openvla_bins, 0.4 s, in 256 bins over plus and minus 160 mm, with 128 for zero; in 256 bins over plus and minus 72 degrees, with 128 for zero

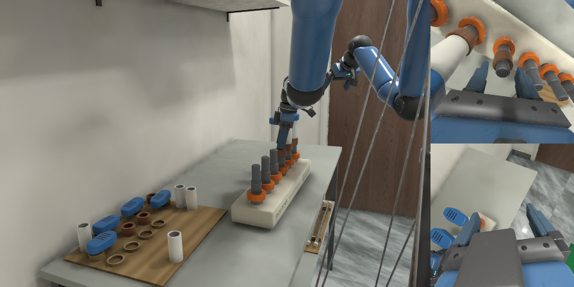R 483 -227 1388, -10 50 86, 98 -9 17, 94. L 247 -2 1291, -16 94 29, -15 27 -95, 54. Base. Camera 542, -5 -96 -27

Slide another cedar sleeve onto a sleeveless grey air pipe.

128 128 128 128 128 128 255 83 99 114 128 140 131 146 128 128 128
